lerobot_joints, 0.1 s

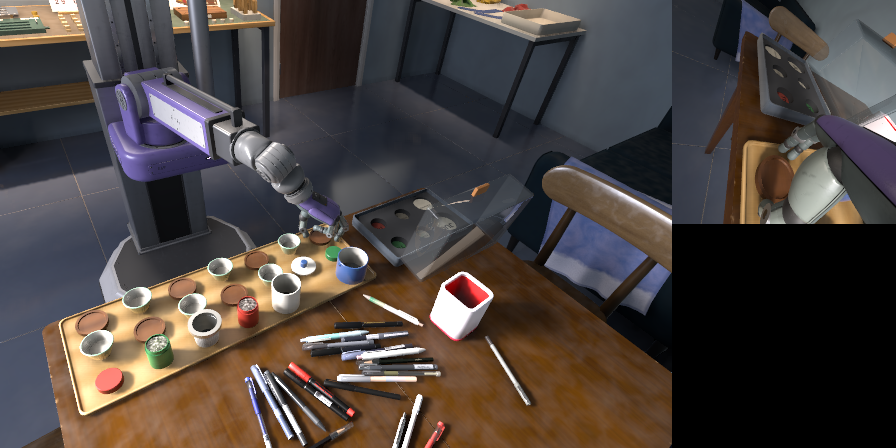R joints -12 95 48 28 -70 -51, 609 214 21, 0 0 -100, 51 86 0, 60, tips 15 10 122, 24 85 123, 6 85 123, -9 31 78, -18 32 71. Torso joints 428. Base. Camera 1216 -217 682, -61 47 -64, 54 84 10
{"j1.pos": -12.1, "j2.pos": 94.7, "j3.pos": 48.2, "j4.pos": 27.9, "j5.pos": -70.0, "j6.pos": -51.1, "grip.pos": 64, "thumb_x.pos": 15.2, "thumb_y.pos": 10.1, "thumb_z.pos": 122.2, "index_x.pos": 23.6, "index_y.pos": 85.0, "index_z.pos": 122.8, "middle_x.pos": 6.0, "middle_y.pos": 85.1, "middle_z.pos": 122.8, "ring_x.pos": -8.5, "ring_y.pos": 31.4, "ring_z.pos": 78.4, "little_x.pos": -18.1, "little_y.pos": 31.9, "little_z.pos": 70.5, "t1.pos": 428.5, "forward.pos": 0.0, "left.pos": 0.0, "turn_left.pos": 0.0}

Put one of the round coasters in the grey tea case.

{"j1.pos": -12.0, "j2.pos": 94.6, "j3.pos": 48.2, "j4.pos": 27.9, "j5.pos": -70.0, "j6.pos": -51.1, "grip.pos": 57, "thumb_x.pos": 15.2, "thumb_y.pos": 14.6, "thumb_z.pos": 122.2, "index_x.pos": 23.6, "index_y.pos": 80.1, "index_z.pos": 122.8, "middle_x.pos": 6.0, "middle_y.pos": 81.6, "middle_z.pos": 122.8, "ring_x.pos": -8.7, "ring_y.pos": 31.6, "ring_z.pos": 77.4, "little_x.pos": -17.4, "little_y.pos": 32.1, "little_z.pos": 70.8, "t1.pos": 428.5, "forward.pos": -0.1, "left.pos": 0.1, "turn_left.pos": 0.0}
